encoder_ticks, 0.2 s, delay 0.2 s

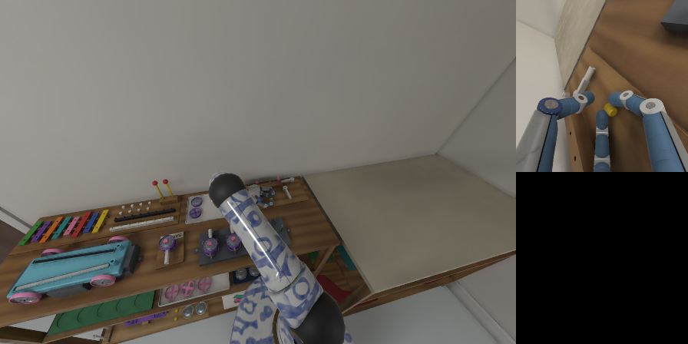R joints -29 60 -19 84 -45 70 -44, 565 -65 808, -1 -89 -46, 0 46 -89, 22, tips 0 -20 147, 16 10 145, -15 9 145. Torso joints 454. Base. Camera 22 133 1486, 73 -17 -66, -22 -98 0
1713,2734,1837,3000,1533,2842,1546,22,0,-20,147,16,10,145,-15,9,145,454,0,0,2048

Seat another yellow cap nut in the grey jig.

1731,2697,1849,3021,1544,2819,1525,29,0,-21,147,19,13,147,-20,13,148,454,0,0,2048
